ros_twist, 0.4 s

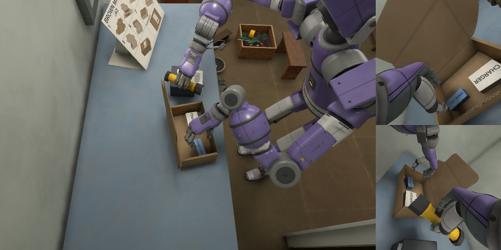R 528 -102 149, 25 3 -97, 53 83 17, 26, tips 15 23 125, 21 64 125, 4 64 125, -13 62 122. L 514 128 111, -2 25 -97, -100 -5 0, 50, tips 15 -13 124, 22 -78 126, 3 -78 125, -13 -76 122. Base. Camera 660 484 948, -12 -44 -89, -98 19 4

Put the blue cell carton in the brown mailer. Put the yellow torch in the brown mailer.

right_twist: {linear: {x: -0.019, y: 0.127, z: -0.006}, angular: {x: 0.10, y: -0.08, z: -0.66}}
right_gripper: {position: 0.011}
right_thumb: {thumb_x: 0.000, thumb_y: 0.000, thumb_z: 0.000}
right_index: {index_x: 0.000, index_y: 0.000, index_z: 0.000}
right_middle: {middle_x: 0.000, middle_y: 0.000, middle_z: 0.000}
right_ring: {ring_x: 0.000, ring_y: 0.000, ring_z: 0.000}
left_twist: {linear: {x: 0.054, y: 0.070, z: 0.178}, angular: {x: -0.57, y: -0.07, z: 0.60}}
left_gripper: {position: 0.063}
left_thumb: {thumb_x: 0.000, thumb_y: 0.001, thumb_z: 0.002}
left_index: {index_x: 0.000, index_y: -0.005, index_z: 0.000}
left_middle: {middle_x: 0.001, middle_y: -0.006, middle_z: 0.000}
left_ring: {ring_x: 0.000, ring_y: -0.009, ring_z: -0.001}
cmd_vel: {linear: {x: 0.000, y: 0.000}, angular: {z: 0.000}}
